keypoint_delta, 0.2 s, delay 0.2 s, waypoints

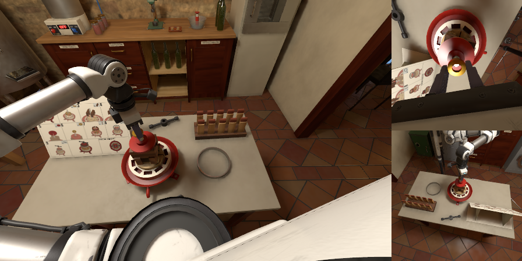R -207 413 335, 0 100 0, 56 0 -83, 36. Base. Camera 694, 0 77 63, 100 0 0

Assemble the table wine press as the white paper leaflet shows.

R499522502521500469481500529 B500499500
